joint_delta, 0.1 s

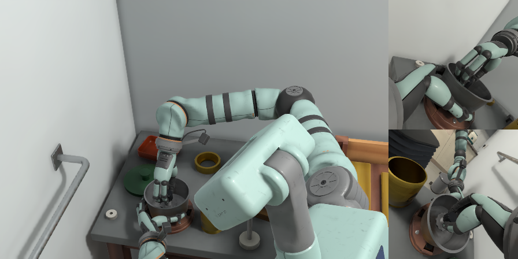R joints 79 77 -66 89 -77 83 83, 533 -262 73, 0 0 -100, -10 99 0, 20, tips 14 23 104, 17 56 106, 3 56 105. L joints 62 7 -57 77 2 -20 135, 531 -246 46, -8 -98 -17, -100 8 0, 81, tips 13 13 101, 18 -98 99, 3 -96 102. Torso joints 145. Base. Camera -81 553 1072, 42 -66 -62, -86 -50 -5

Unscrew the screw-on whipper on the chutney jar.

R579422425391432727155484t500516495i500486496m500494498 L500500499501500500500499t500499500i500503501m500502500 B500500500
